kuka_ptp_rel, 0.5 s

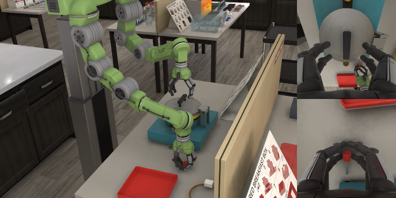R joints 6 13 34 33 151 97 -36, 563 -252 17, 1 0 -100, -100 0 -1, 0, tips 18 -6 146, 18 9 146, -18 18 147, -18 -17 147. L joints -24 -21 81 55 116 153 -40, 444 39 235, 0 0 -100, 100 0 0, 75, tips 18 45 147, 18 -46 147, -18 -46 147, -18 45 147. Torso joints 838. Base. Camera 1061 -1465 1092, -42 77 -48, 89 44 -7

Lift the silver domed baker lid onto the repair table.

R: PTP_REL {A1 -0.24, A2 -1.07, A3 1.09, A4 1.17, A5 -0.68, A6 1.57, A7 -0.44}
R: GRIP(80.6)
R: SET_thumb({thumb_x 0.0, thumb_y -33.3, thumb_z -0.6})
R: SET_index({index_x 0.0, index_y 31.3, index_z -0.5})
R: SET_middle({middle_x 0.0, middle_y 26.6, middle_z 0.1})
R: SET_ring({ring_x 0.0, ring_y -27.3, ring_z 0.2})
L: PTP_REL {A1 0.26, A2 -0.92, A3 -3.02, A4 1.23, A5 6.45, A6 -7.63, A7 6.00}
L: GRIP(31.0)
L: SET_thumb({thumb_x 0.0, thumb_y -18.3, thumb_z 0.1})
L: SET_index({index_x 0.0, index_y 17.6, index_z 0.1})
L: SET_middle({middle_x 0.0, middle_y 17.6, middle_z 0.1})
L: SET_ring({ring_x 0.0, ring_y -16.9, ring_z 0.0})
SET_torso({t1 -2.1})
